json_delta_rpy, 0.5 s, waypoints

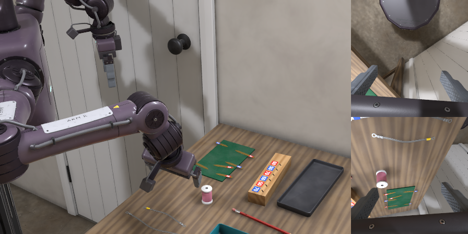R 408 -355 113, 19 54 -82, -79 58 20, 110. L 307 20 238, 0 0 -100, 0 100 0, 110. Camera 230 -1342 808, 17 86 -47, 97 -23 -7

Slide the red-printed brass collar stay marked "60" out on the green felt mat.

{"right": {"position": {"x": 36.0, "y": 76.0, "z": -8.7}, "rotation": {"roll": -4.8, "pitch": -13.6, "yaw": 28.3}}, "left": {"position": {"x": -0.2, "y": 0.1, "z": -0.2}}}
